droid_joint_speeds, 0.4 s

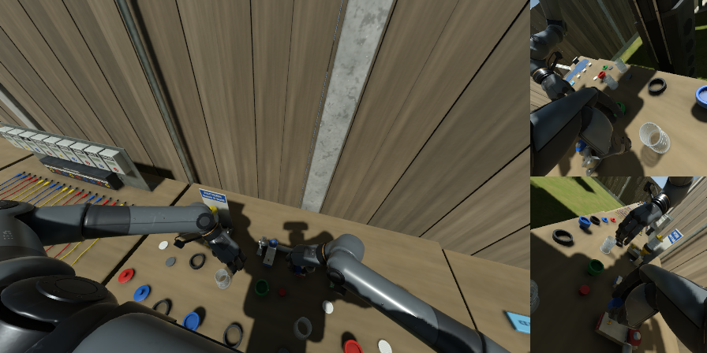R joints 22 47 -60 119 55 -51 -25, 385 -23 112, 1 0 -100, 6 100 0, 17, tips 17 30 124, 25 64 126, 6 64 125, -13 56 121. L joints 21 82 -56 127 101 -50 -76, 325 217 126, -1 0 -100, 30 95 0, 37, tips 17 -20 123, 26 -73 125, 6 -74 124, -15 -74 121. Torso joints 835. Base. Camera 130 24 775, 70 21 -68, 29 -96 0

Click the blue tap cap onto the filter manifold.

[0.30, -0.66, -0.21, -0.50, -0.19, -0.10, 0.14, 0.98, 0.000, 0.000, 0.000, 0.000, 0.000, 0.000, 0.000, 0.000, 0.000, 0.000, 0.000, 0.000, 0.00, 0.00, 0.00, 0.00, 0.00, 0.00, 0.00, 0.61, 0.000, 0.000, 0.000, 0.000, 0.000, 0.000, 0.000, 0.000, 0.000, 0.000, 0.000, 0.000, 0.000, 0.000, 0.000, 0.000]
